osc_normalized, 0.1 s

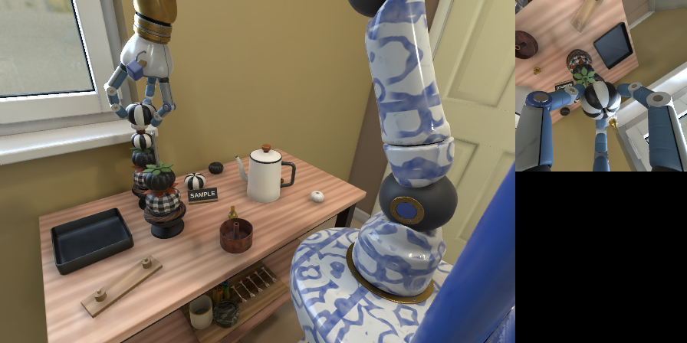R 505 302 1110, 29 18 -94, 82 45 35, 54, tips 0 -35 146, 30 18 146, -31 17 146. Base. Camera -49 442 1258, 68 -56 -47, -62 -78 4

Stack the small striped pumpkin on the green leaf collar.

[0.076, -0.059, 0.029, -0.017, 0.010, 0.023, 0.44, 0.000, 0.000, 0.000, 0.000, 0.000, 0.000, 0.000, 0.000, 0.000, 0.000, 0.000, 0.000]
